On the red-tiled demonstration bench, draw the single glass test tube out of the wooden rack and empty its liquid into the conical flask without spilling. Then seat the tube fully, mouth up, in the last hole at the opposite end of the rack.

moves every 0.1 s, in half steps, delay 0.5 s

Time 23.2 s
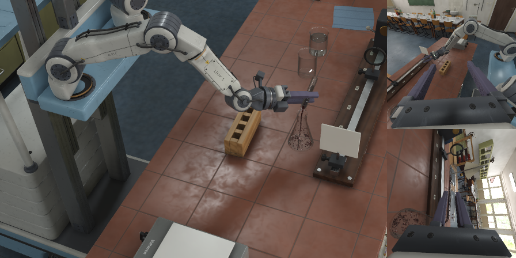C544 R570819601592529527537412471018e463746594 L495742690501536407400493496080e441696705

R502486489542508497500
R500486490535506497500
R500490493525504497500
R499494496514502499500
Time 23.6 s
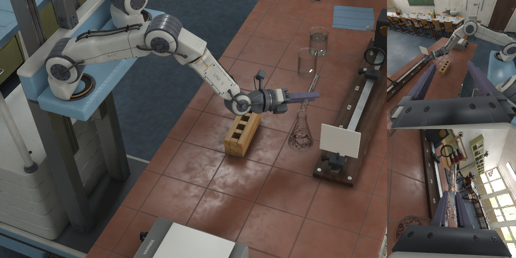C544 R570817599593522528534420451018e463748592 L495742690501536407400493496080e441696705

R499498498
hold
hold
hold
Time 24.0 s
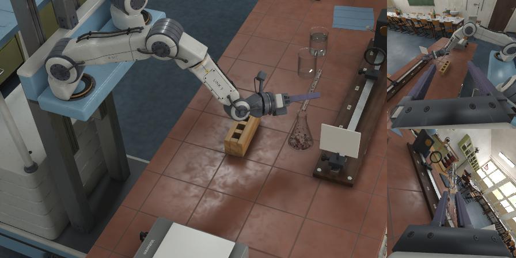C544 R571814597595513528529434431018e464750591 L495742690501536407400493496080e441696705

hold
hold
hold
hold
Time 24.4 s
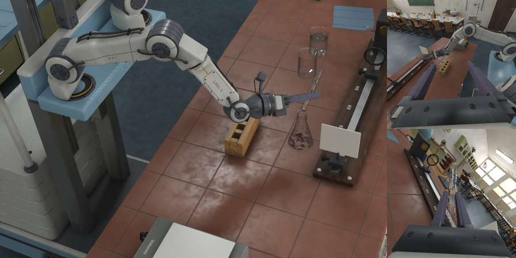C544 R570814597595511528528438426018e464750591 L495742690501536407400493496080e441696705

hold
hold
hold
hold
